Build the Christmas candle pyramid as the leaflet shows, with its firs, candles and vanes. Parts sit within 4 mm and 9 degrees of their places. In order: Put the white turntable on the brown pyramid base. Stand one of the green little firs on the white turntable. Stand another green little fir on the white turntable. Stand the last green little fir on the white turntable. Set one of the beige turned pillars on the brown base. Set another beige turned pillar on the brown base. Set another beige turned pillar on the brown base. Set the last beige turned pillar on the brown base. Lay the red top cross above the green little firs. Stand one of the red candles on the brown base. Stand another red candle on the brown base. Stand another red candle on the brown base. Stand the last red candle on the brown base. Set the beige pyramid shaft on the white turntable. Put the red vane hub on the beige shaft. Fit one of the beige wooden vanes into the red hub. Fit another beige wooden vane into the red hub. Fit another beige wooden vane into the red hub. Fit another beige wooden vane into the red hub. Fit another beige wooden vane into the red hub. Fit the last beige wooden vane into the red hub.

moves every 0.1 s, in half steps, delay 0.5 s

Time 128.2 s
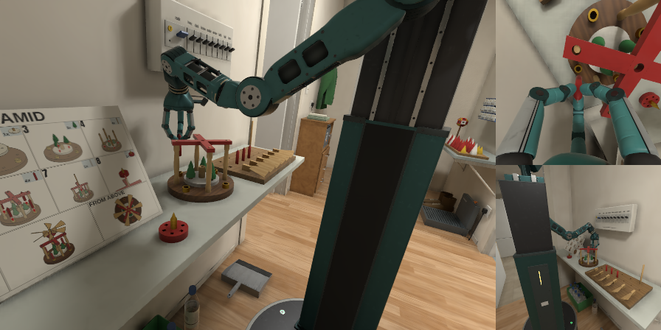C519 R447548447500600500515500401007t500488651i510506650m490506651e507507401

R499540502i472482477m528482476
R500540500i472482477m528482476
R501536498i472482477m528482476
R501528498i472482477m528482476
R500520500i472482477m528482476
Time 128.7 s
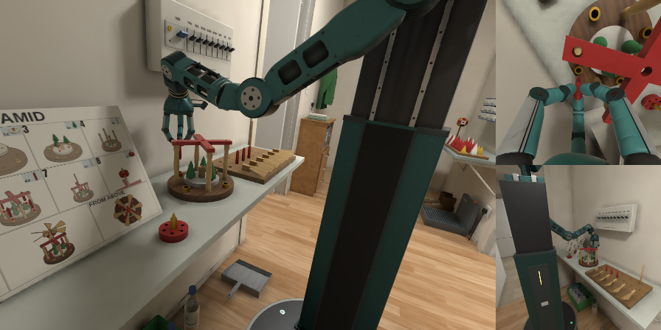C519 R447552448500600500515500401007t500488651i510506650m490506651e507507401

R500514500i472482477m528482476
R500512500i472482477m528482476
Ri472482477m528482476
Ri472482477m528482476
Ri473482477m528482476
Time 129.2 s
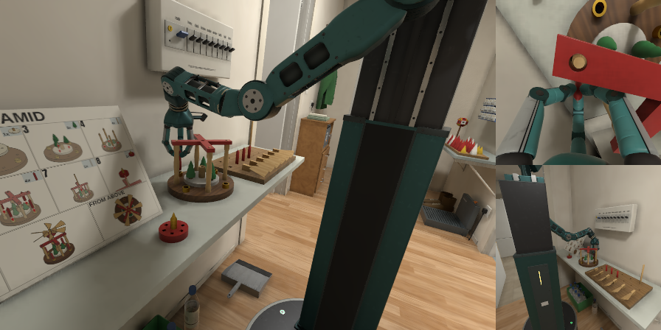C519 R447561448500600500515500401007t500488651i510506650m490506651e508509400

Ri473482477m528482476
R500502500t500515492i482488488m518488488
R500510500t500503499i497498499m503498499
R500512500t500499500i501500500m499500500
R502508501t500499500i501501500m499501500
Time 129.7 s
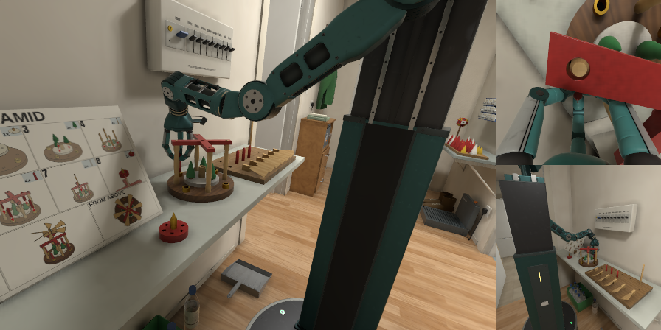C519 R447564448500600500515500401007t500488651i510506650m490506651e508509400

Rt500498499i501501499m499501499
Rt500498499i502501499m499501499
Rt500492500i507504500m492504500
Rt500491501i509505501m491505501
R498492499
R498476499i504502501
